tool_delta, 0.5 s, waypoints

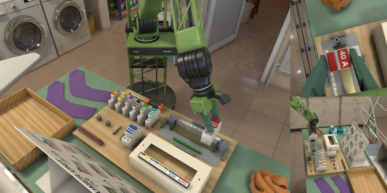R 225 577 496, 35 90 -26, -60 0 -80, 44. Base. Camera 720, -2 66 75, 100 3 0

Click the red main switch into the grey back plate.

R492499524500500500490 B500500500
